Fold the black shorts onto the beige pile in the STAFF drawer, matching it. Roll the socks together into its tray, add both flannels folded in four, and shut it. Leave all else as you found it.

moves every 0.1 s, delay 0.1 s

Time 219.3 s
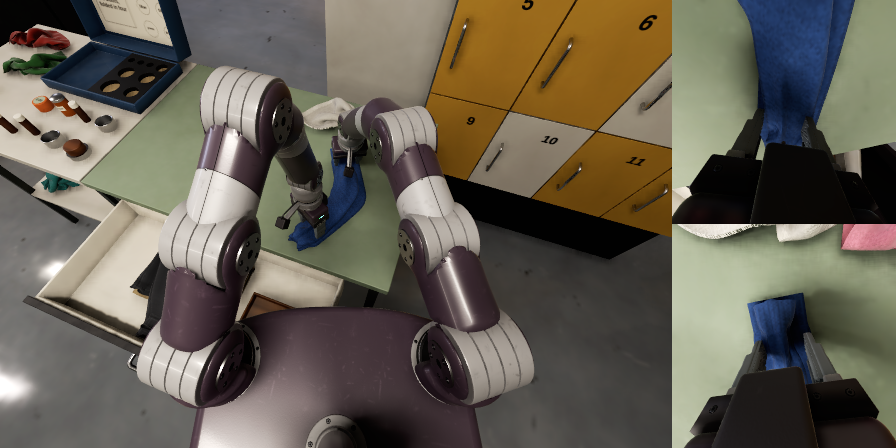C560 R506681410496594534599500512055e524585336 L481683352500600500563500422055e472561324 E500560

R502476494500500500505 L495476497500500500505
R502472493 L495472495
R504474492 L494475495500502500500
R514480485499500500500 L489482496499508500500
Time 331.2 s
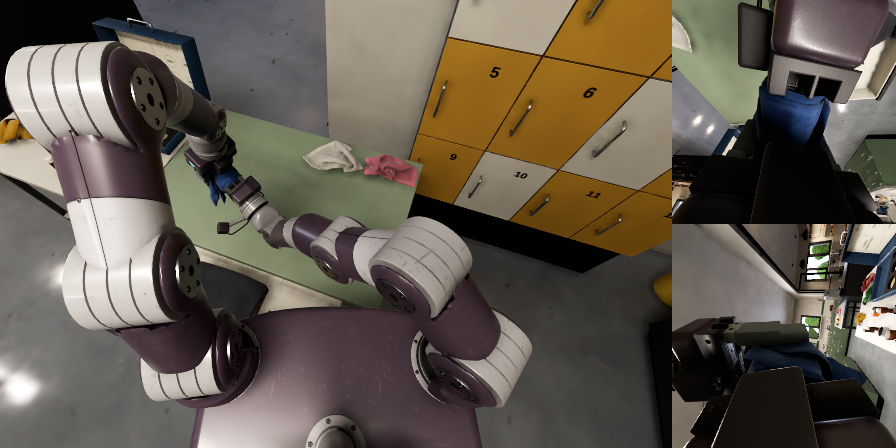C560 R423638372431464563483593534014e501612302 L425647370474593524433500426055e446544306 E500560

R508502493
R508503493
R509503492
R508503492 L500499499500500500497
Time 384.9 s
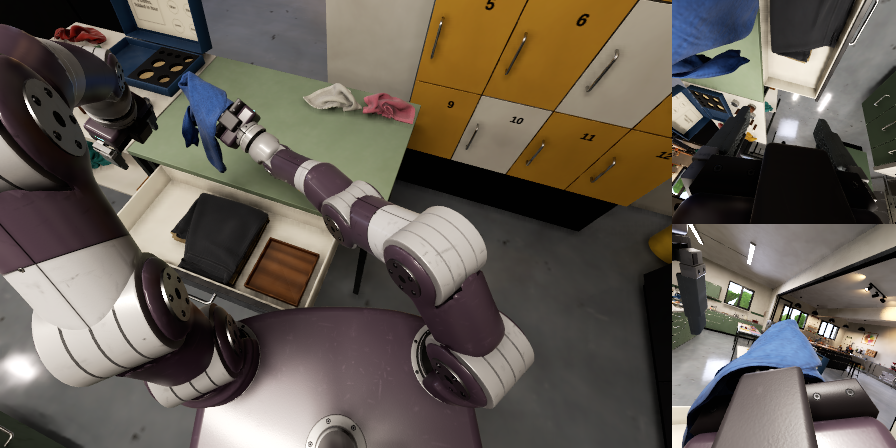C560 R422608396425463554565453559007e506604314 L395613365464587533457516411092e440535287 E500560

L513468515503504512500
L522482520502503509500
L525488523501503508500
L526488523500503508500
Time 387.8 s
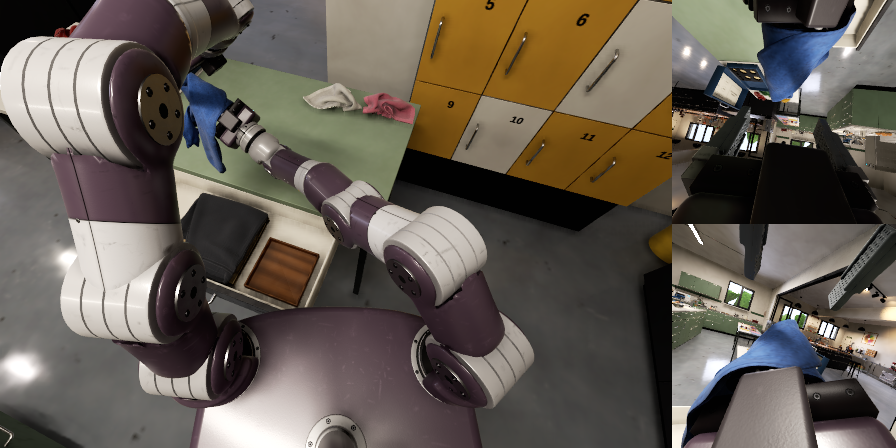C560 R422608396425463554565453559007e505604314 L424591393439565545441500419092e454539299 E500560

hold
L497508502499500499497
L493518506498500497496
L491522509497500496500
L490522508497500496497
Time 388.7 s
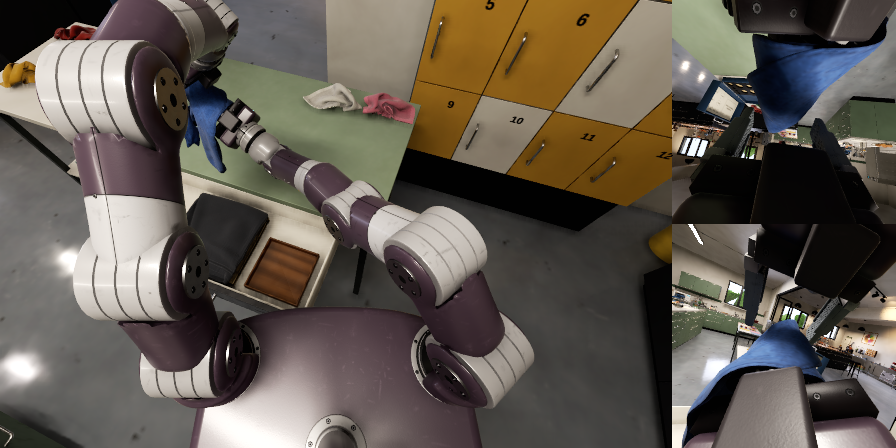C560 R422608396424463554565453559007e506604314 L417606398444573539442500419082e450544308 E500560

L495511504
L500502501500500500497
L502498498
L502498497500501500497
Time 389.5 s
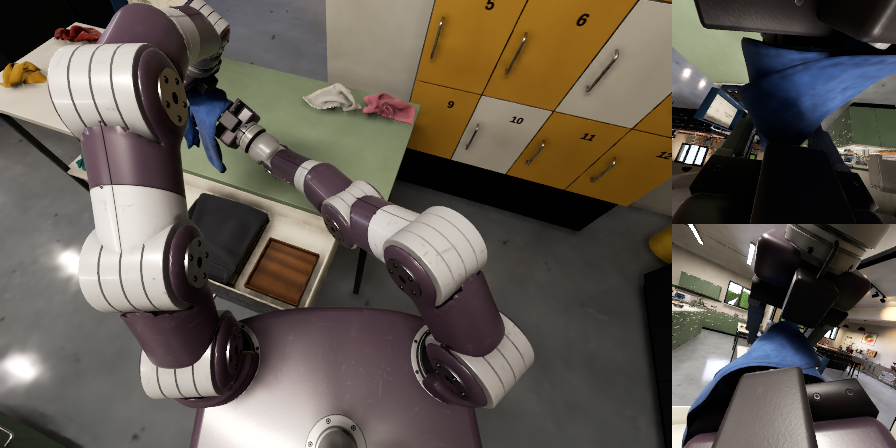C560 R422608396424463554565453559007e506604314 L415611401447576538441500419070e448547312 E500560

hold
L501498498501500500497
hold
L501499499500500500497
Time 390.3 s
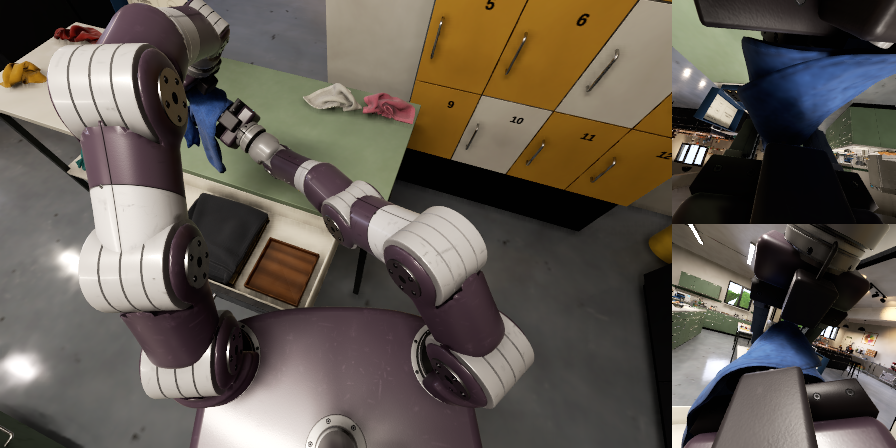C560 R422608396424463554565453559007e506604314 L415611401448576538441500419058e448547311 E500560

hold
L501499499500500501497
hold
L502499499500500500497
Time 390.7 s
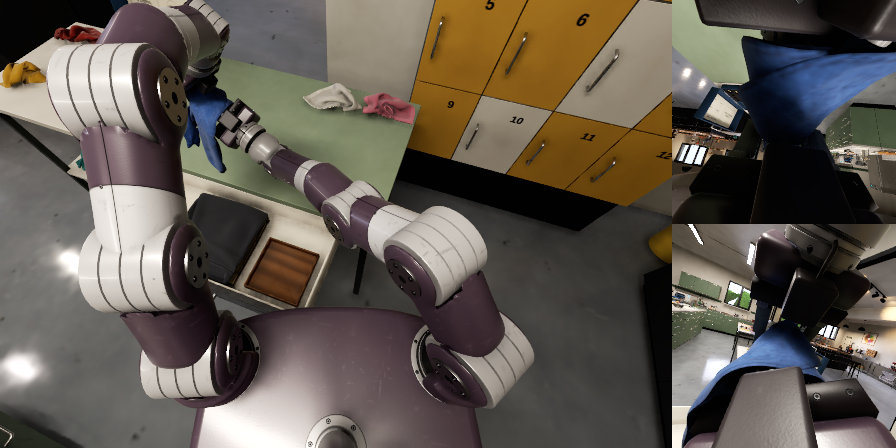C560 R422608396424463554565453559007e506604314 L415611401447576538441500419052e448547311 E500560

hold
L501498498500500500497
hold
L501499499500500500497
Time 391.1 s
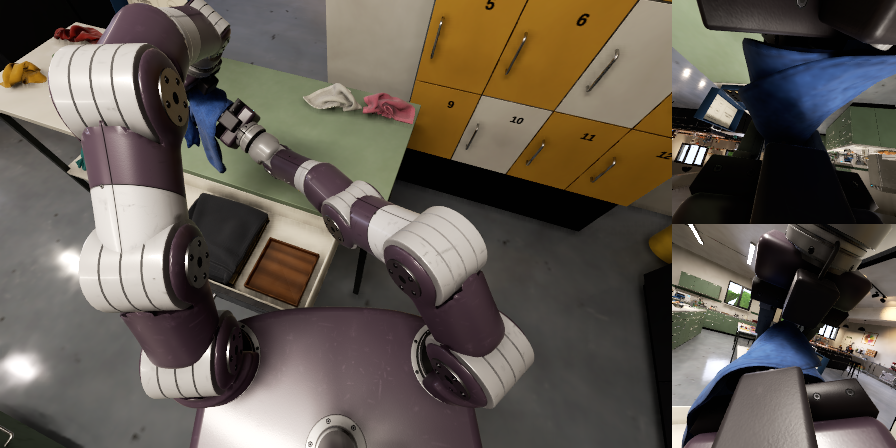C560 R422608396424463554565453559007e506604314 L415611401447576538441500419046e448547311 E500560

L501499499
L501499499500500500497
hold
hold
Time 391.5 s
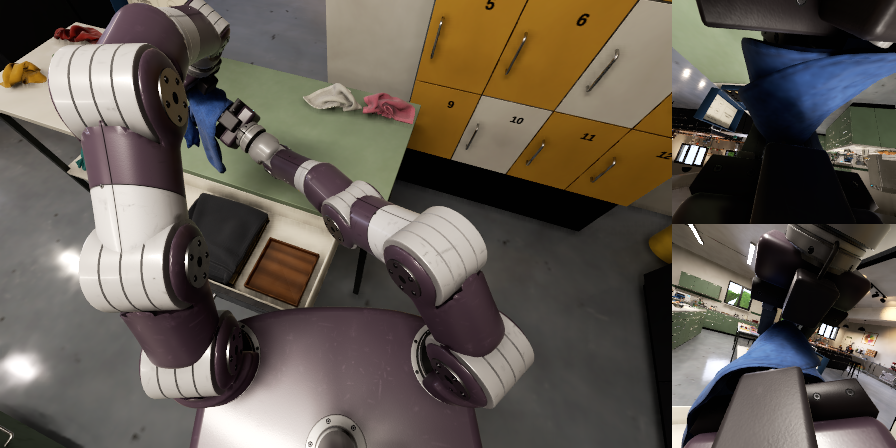C560 R422608396424463554565453559007e506604314 L415611401448576538441500419040e448547311 E500560

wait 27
L501498498501500500494
hold
L501499499500500500494
hold
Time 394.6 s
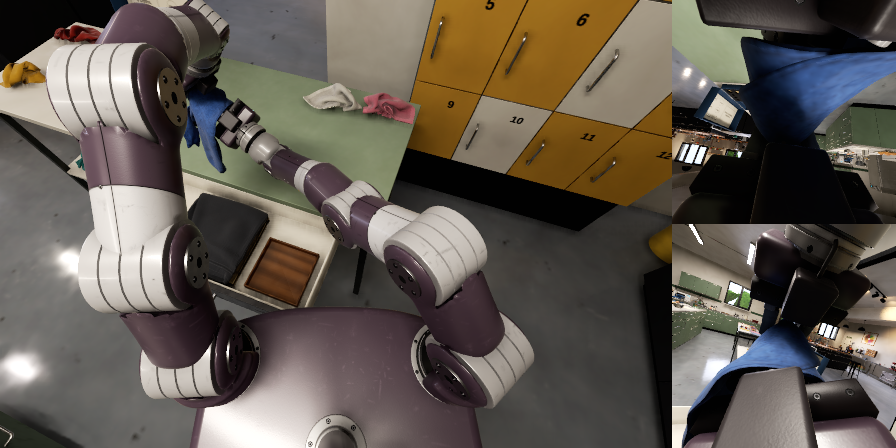C560 R422608396424463554565453559007e506604314 L415611401448576539441501419035e448547311 E500560

L502499499500500500494
hold
L501499498500500501494
hold
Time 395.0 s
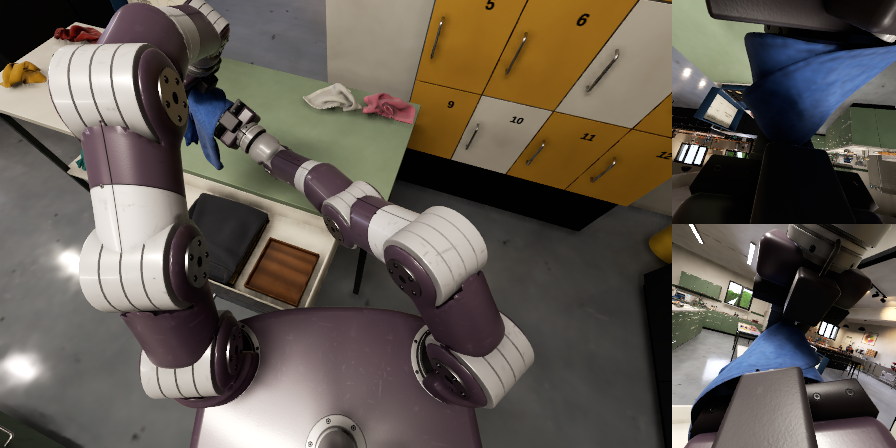C560 R422608396424464554565453559007e506604314 L415611401448576538441500419023e448547311 E500560

L502500498500500500494
hold
L501500498500500500496
hold
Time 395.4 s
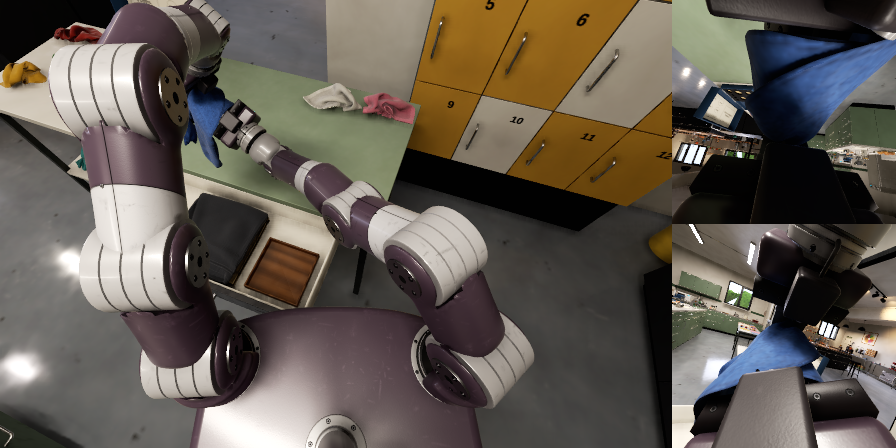C560 R423608396424464554565453559007e506604314 L415611401447576538442500419012e448547312 E500560

L502499498500500500497
hold
L502500498
hold
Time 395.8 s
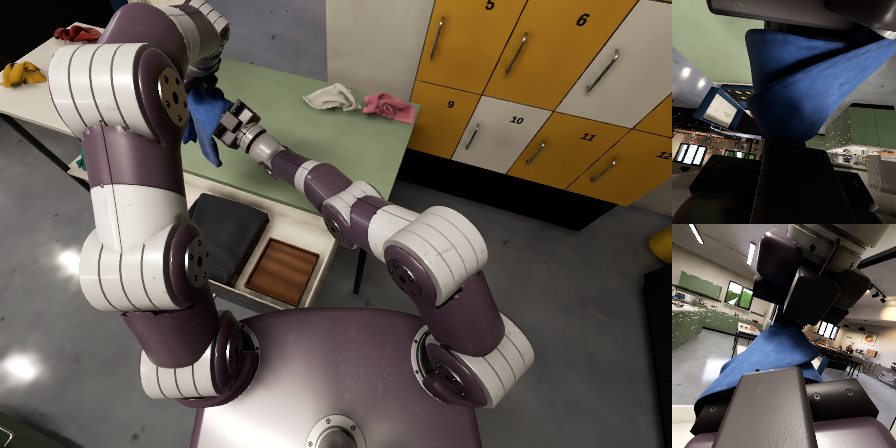C560 R423608396424463554565453559007e506604314 L415611401447576538442500419008e448547312 E500560

hold
hold
hold
hold
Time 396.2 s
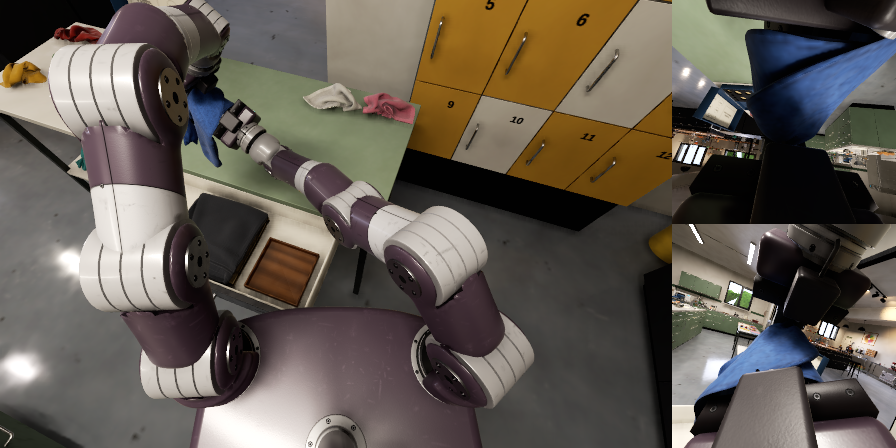C560 R423608396424464554565453559007e506604314 L415611401447576538442500419008e448547312 E500560

hold
hold
hold
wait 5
R500497500500500501509
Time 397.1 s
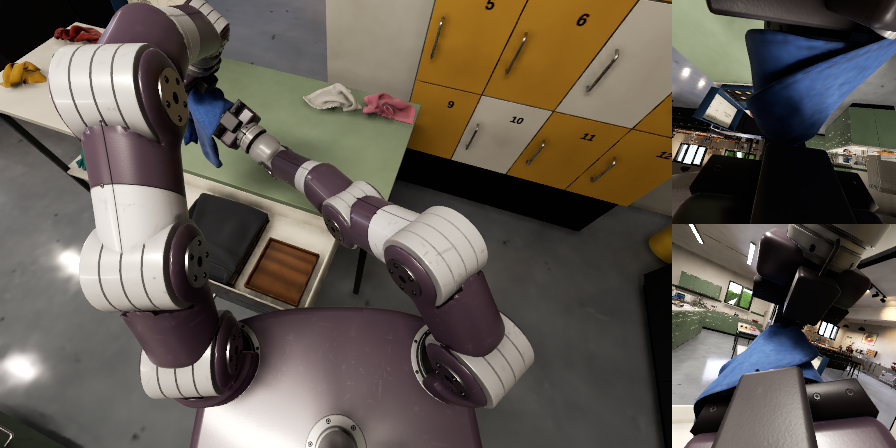C560 R423608396424464554565453559007e506604314 L415611401447576538442500419008e448547312 E500560

hold
hold
hold
R501497499
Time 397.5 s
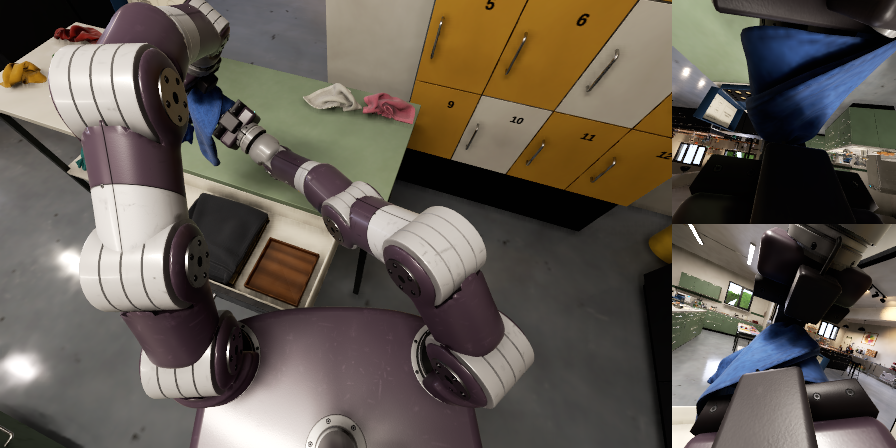C560 R422609396425463554566453559015e506604314 L415611401448576538442501419008e448547312 E500560

R504498498
R506499496
R507500495
R508502494
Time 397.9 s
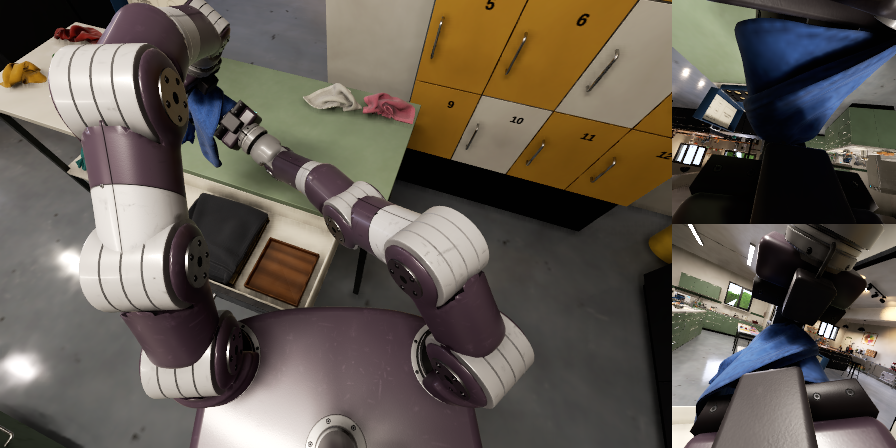C560 R424608395425463554566454559016e506603313 L415611401448576538442500419008e448547311 E500560

R508502494e506502495 Le500500501
R507503494500500500503e506505495 Le500499501
R507502494500500500503e506505495 Le500499502
R507501494e506503496
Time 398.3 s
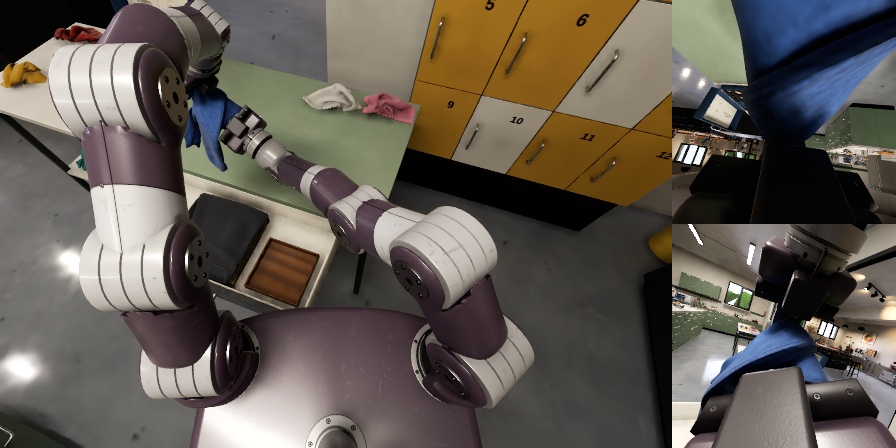C560 R426610393425463555566454559019e508604311 L415612401448576538442500419008e448547312 E500560

R505500496500500500497e503502499
Re501502501
hold
hold
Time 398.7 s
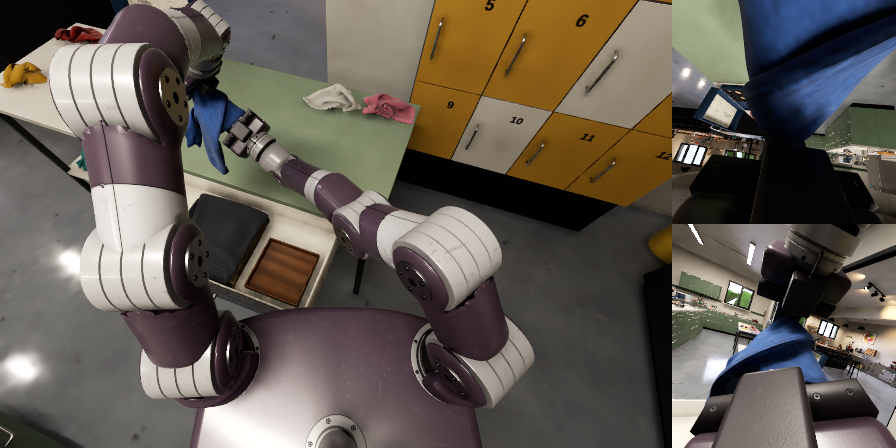C560 R428611392425464555566453559015e510605310 L415612401448576538442500419008e448547312 E500560

hold
hold
hold
R502499499500500500503
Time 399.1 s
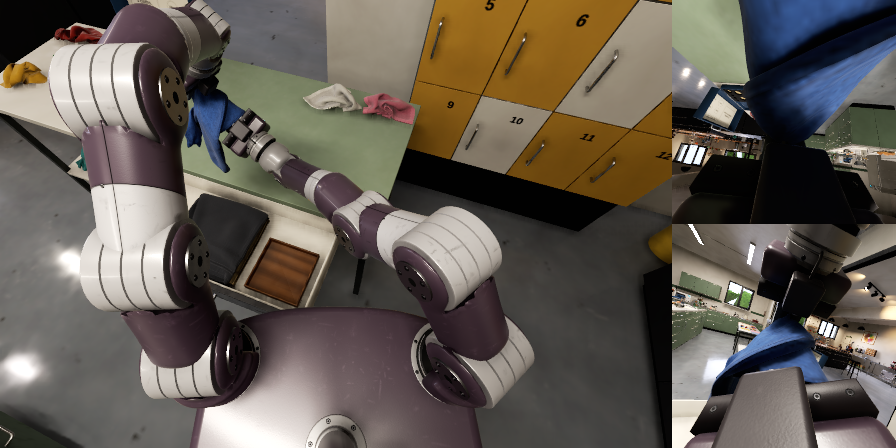C560 R428611392425464555566453559015e510605310 L415612401448576538442500419008e448547312 E500560

hold
R501499498500500500497
R501499498500500500491
R501499499500500500503
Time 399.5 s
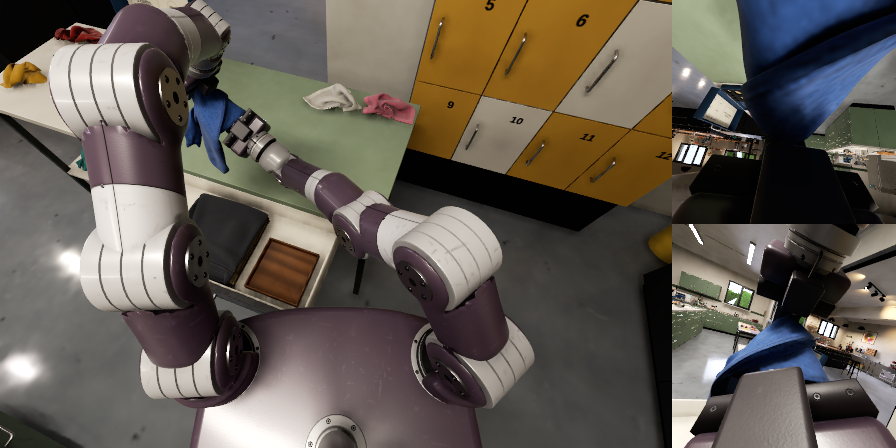C560 R428611392425464555566453559015e510605309 L415612401447576538442500419008e448547312 E500560

hold
hold
hold
hold
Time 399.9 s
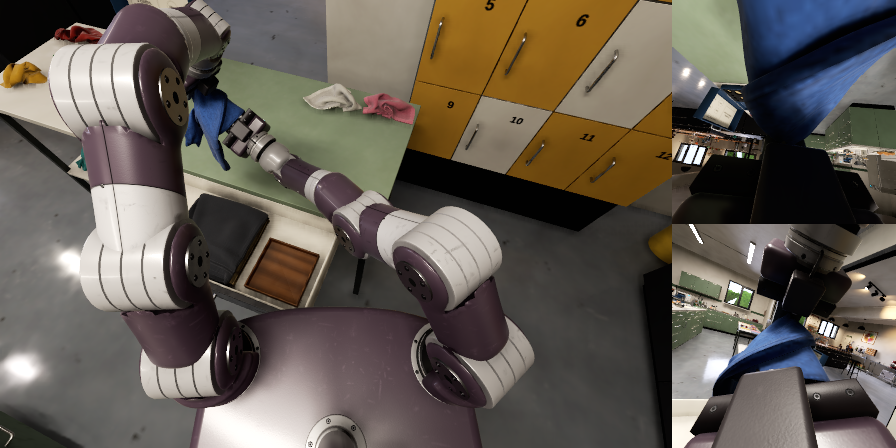C560 R428611392425464555565453560018e510605310 L415612401448576538442500419008e448547312 E500560

hold
R501498499
R498497501500500500497
R495496503
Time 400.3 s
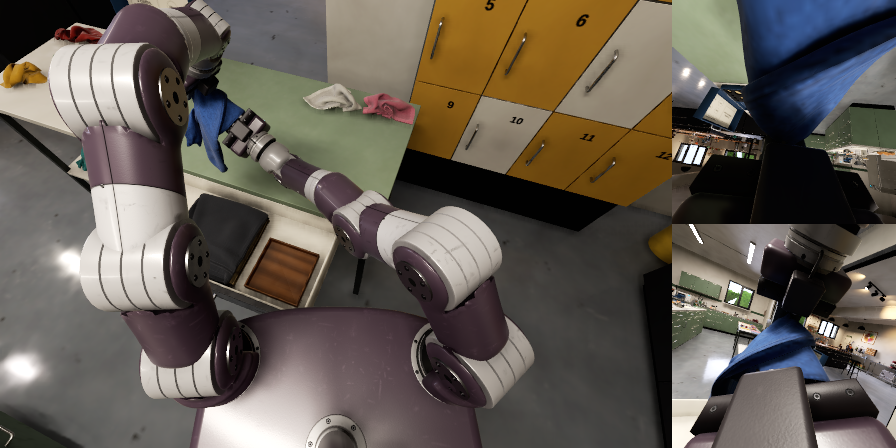C560 R428611392425464555566453560018e510605310 L415612401447576538442500419008e448547312 E500560

R494495503e494499506
R494495503500500501497e494498507
R494495504e494499506
R495497503500500500513e495500505
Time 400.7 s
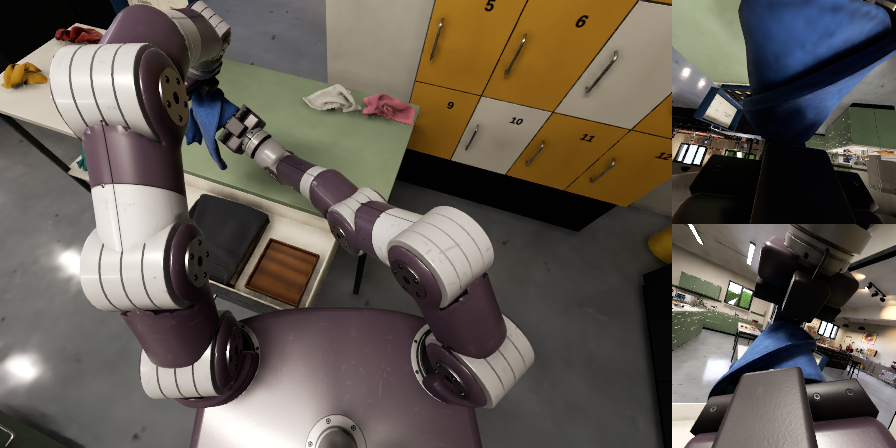C560 R425610394425463555566454560012e507605312 L415613401447576538442500419008e448547312 E500560

R498497501e497500503
R500497499e499500501
Re499500500
R501498499500500500512
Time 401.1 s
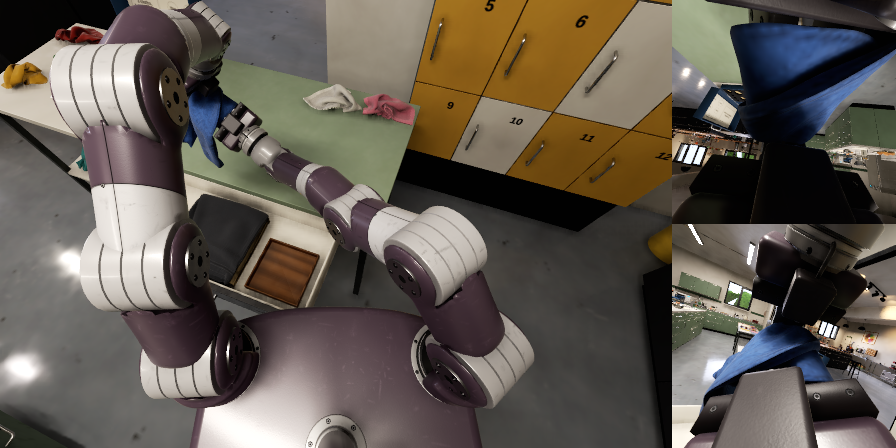C560 R423610396425463555566454560024e506605313 L415613401448576538442500419008e448547312 E500560

hold
hold
hold
hold
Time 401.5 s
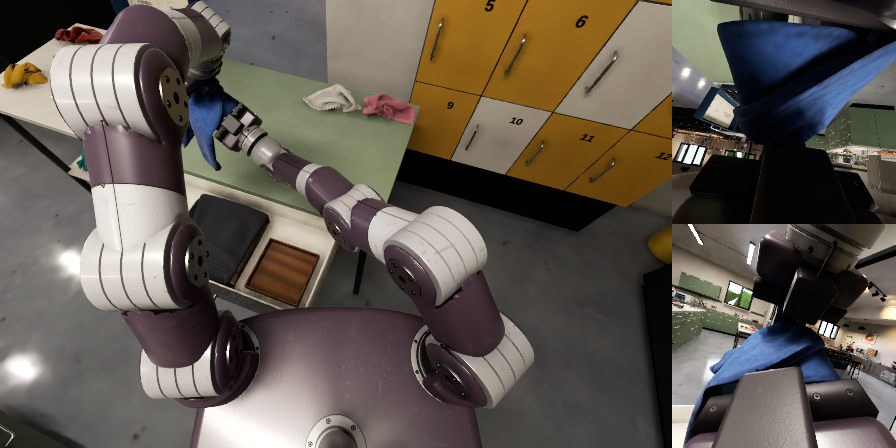C560 R423610396425464555566454560035e506605313 L415613401448576538442500419008e448547312 E500560

L501499498
hold
hold
hold
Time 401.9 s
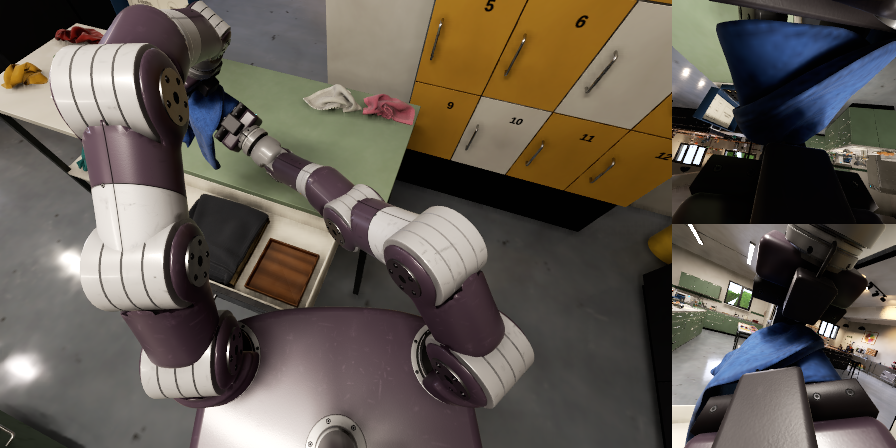C560 R423610396425464555566454560035e506605313 L415613401448576538442500419008e448547312 E500560

hold
hold
R501498499500500500490
R501498499500500500490
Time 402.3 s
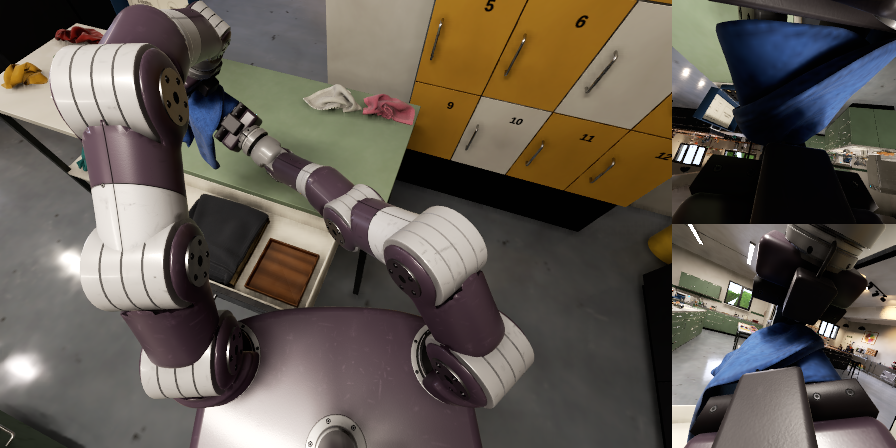C560 R423610396425464555566454560035e506605313 L415613401448576538442500419008e448547312 E500560

R501498499500500500490
R501498499500500500490
R501499499500500500497
hold
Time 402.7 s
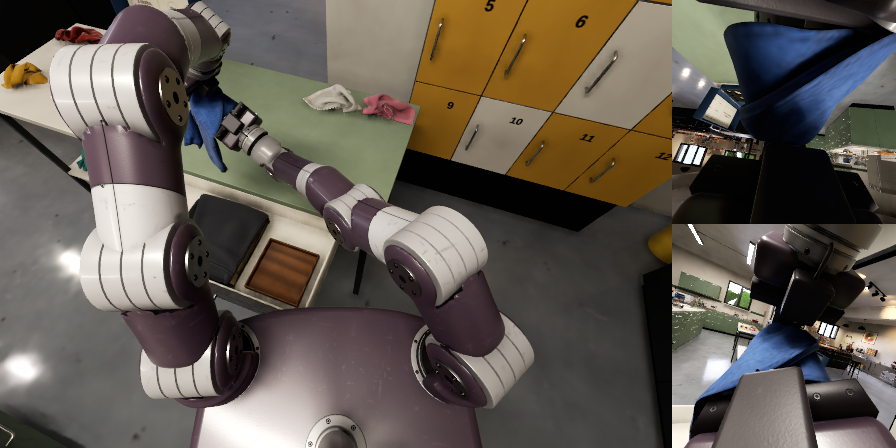C560 R423610396425464555566454560015e506605313 L415613401448576538442500419008e448547312 E500560

R501499498500500500510
R503500497
R505500496501500500494
R505500496
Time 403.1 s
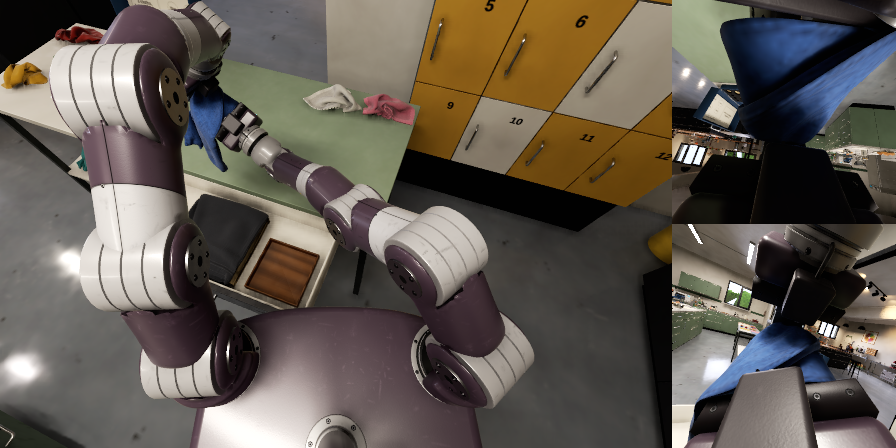C560 R424610395425464555566454560021e506605313 L415613401448576538442500419008e448547312 E500560

R505501496500500500509
R505501496
R505501496500500500490
R505500496e503503498
